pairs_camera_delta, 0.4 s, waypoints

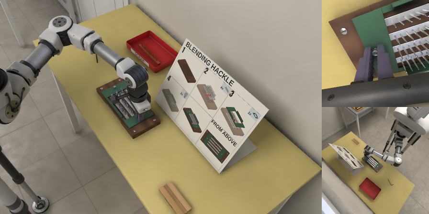R -83 38 1212, 0 63 78, -49 -68 55, 9. Base. Camera 1008, 0 -63 -78

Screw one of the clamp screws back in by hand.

position x=+1 y=+0 z=+0 rotation rx=+0.0 ry=+0.0 rz=-0.1 grip=+15 | base forward=+0 left=+0 turn_left=+0.0
